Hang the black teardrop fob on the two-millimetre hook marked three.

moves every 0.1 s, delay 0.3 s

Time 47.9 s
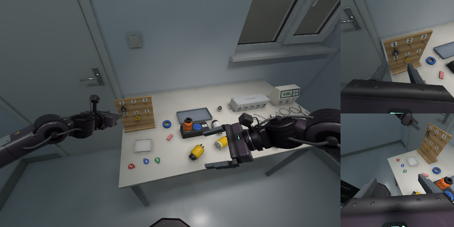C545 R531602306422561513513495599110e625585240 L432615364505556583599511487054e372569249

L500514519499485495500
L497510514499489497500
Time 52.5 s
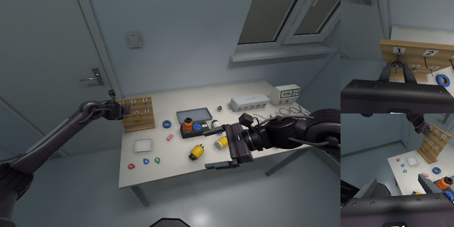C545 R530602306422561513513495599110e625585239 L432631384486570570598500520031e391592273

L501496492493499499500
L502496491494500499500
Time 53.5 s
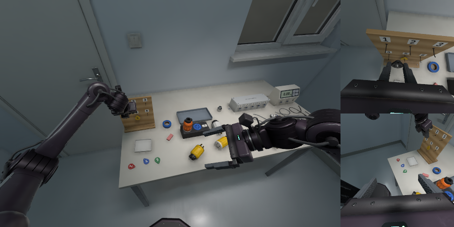C545 R530602306422561513513495599110e626585240 L445627378488582557598500521031e403593285

L526500508
L513502509
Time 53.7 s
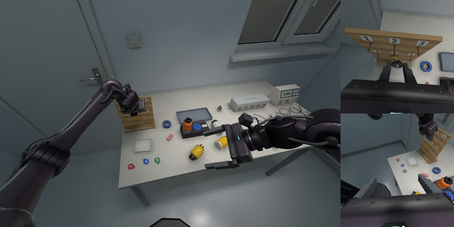C545 R530602306422561513513495599110e625585239 L455628379488582556598500521031e409592290

L503503507
L499502504e503503499
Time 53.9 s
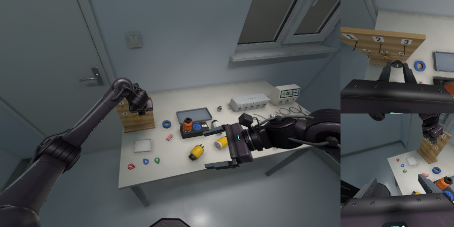C545 R530602306422561513513495599110e625585239 L464628382488582556598501521031e418591295

L498501502e502504499
L498500501
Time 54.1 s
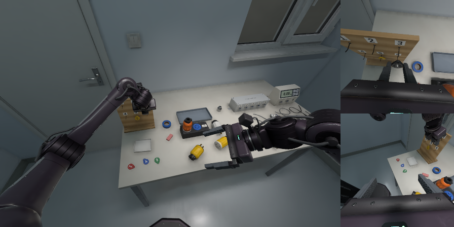C545 R530602306422561513513495599110e625585239 L465629384488582556598501521031e419591296

L498499501
hold
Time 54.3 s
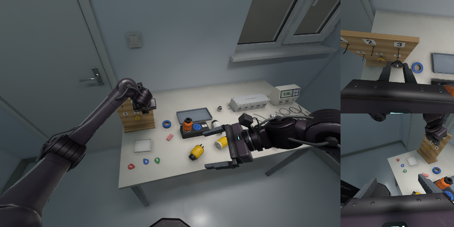C545 R530602306422561513513495599110e625585239 L465629385488582556598500521031e419591296

hold
hold
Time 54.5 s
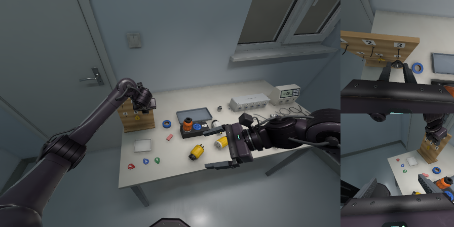C545 R530602306422561513513495599110e625585239 L465629385488582556598500521031e419592296

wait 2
L499500498
hold
L499499498
hold
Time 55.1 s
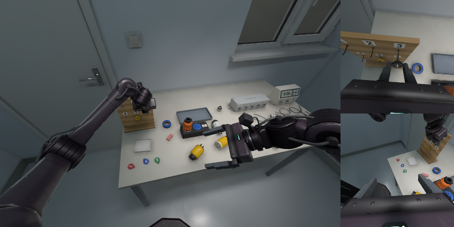C545 R530602306422561513513495599110e625585239 L465629385488582556598500521031e419591296

hold
L499500499
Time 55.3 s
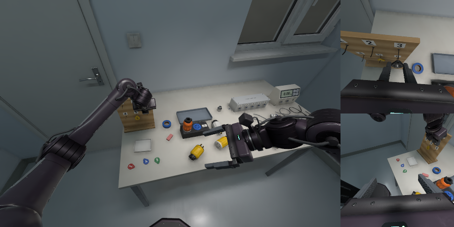C545 R530602306422561513513495599110e625585239 L465629385488582556598500521031e419592295

L499500500
L499500501500501499500
L499500501
L499501501
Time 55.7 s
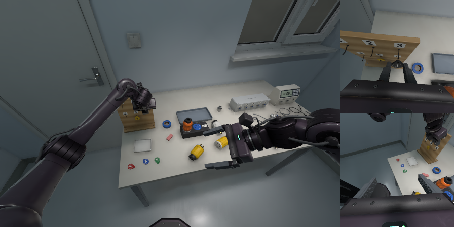C545 R530602306422561513513495599110e625585239 L464629385488582556598500521031e419592295

L499501502
L499500502501500500500
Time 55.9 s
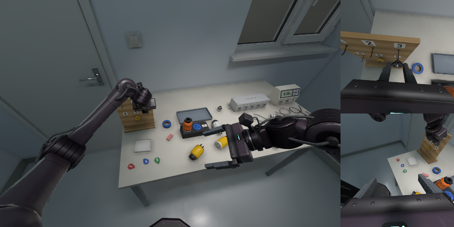C545 R530602306422561513513495599110e625585239 L464629386489582556598500520031e418591295

L499500502503500501500
L498501503505500501500
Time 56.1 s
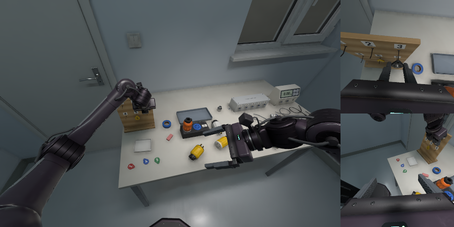C545 R530602306422561513513495599110e625585239 L464630386489582556598500520031e419591295

L497501504506500501500
L498501504508500501500
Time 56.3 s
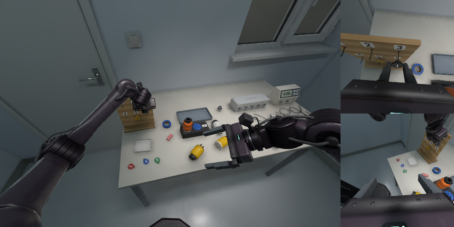C545 R530602306422561513513495599110e625585239 L464630387489582557598500520031e418591295

L499501504509500501500
L498500503509500502500
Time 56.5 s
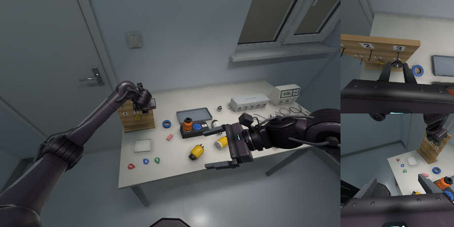C545 R530602306422561513513495599110e625585239 L464630388488579560598500520031e417591295

L498499503508500502500
L499499503508500501500
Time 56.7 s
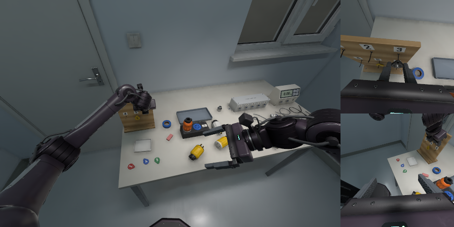C545 R530602306422561513513495599110e625585239 L464631389487576564598500520031e414591294

L499499503509500501500
L498499502509500502500
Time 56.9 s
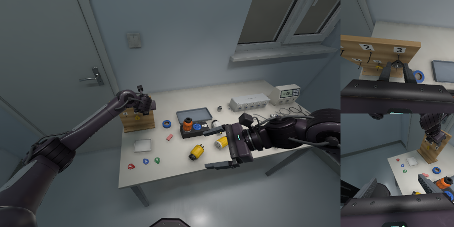C545 R530602306422561513513495599110e625585239 L464631390486571569598500520031e411591292

L498500502507501502500
L498500501504501501500
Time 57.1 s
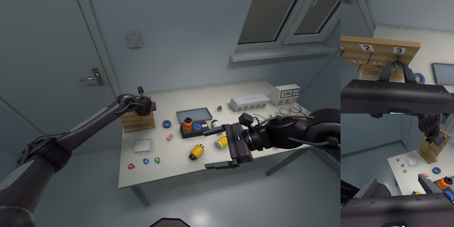C545 R530602306422561513513495599110e625585239 L463631392485566574598500520031e408588292

hold
hold
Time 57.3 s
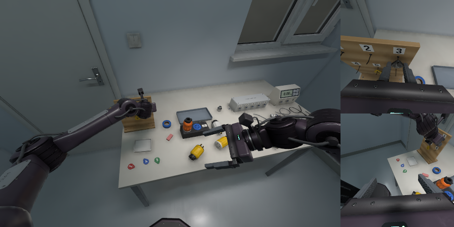C545 R530602306422561513513495599110e625585239 L463631392484562577598500520031e407587291

hold
L500499499500500500519
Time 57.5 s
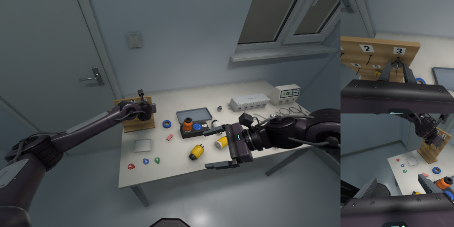C545 R530602306422561513513495599110e625585239 L463631393484559579598500519031e405586291

hold
hold
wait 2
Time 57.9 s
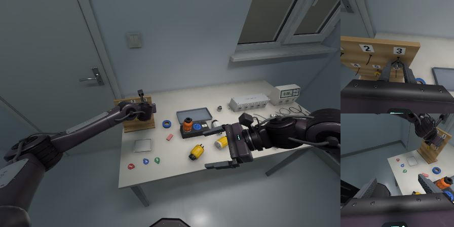C545 R530602306422561513513495599110e625585239 L463631393484559579598500519031e405586291

hold
L499498497
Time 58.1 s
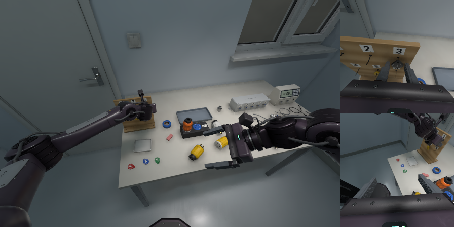C545 R530602306422561513513495599110e625585239 L463631393484559579598500519045e406586291

L500496495
L500495492
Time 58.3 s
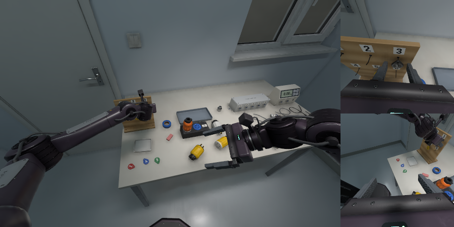C545 R530602306422561513513495599110e625585239 L463631393484559579598500519050e406586291

L501493490
L502489486
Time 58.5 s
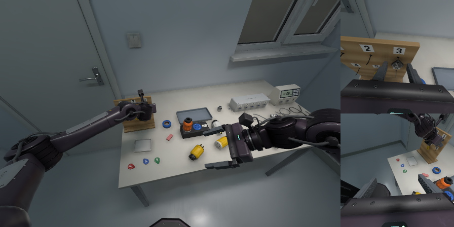C545 R530602306422561513513495599110e625585239 L463631392484559579598500519050e405586291

L502485479
L499481473
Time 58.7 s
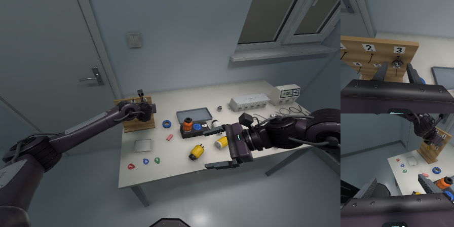C545 R530602306422561513513495599110e625585239 L463630391484559579598500519050e405586291

L494479468
L490479468
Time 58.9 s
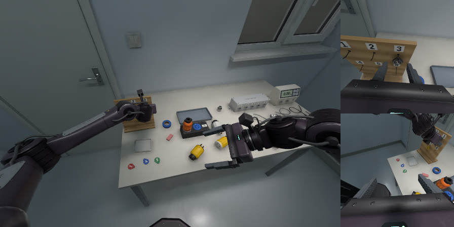C545 R530602306422561513513495599110e625585239 L464627387484559579598500519050e404587290

L488481472
L489486479500499500500e503520485
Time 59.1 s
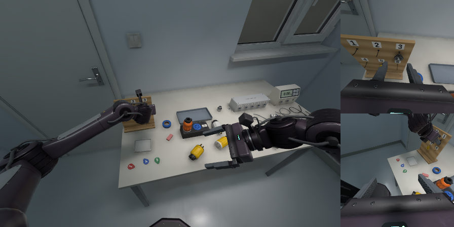C545 R530602306422561513513495599110e625585239 L463622379484559579598500519050e401591286

L493491486
L496495492
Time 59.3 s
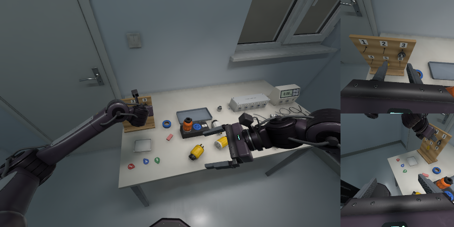C545 R530602306422561513513495599110e625585240 L461618374485559580598500519050e401592284

hold
hold
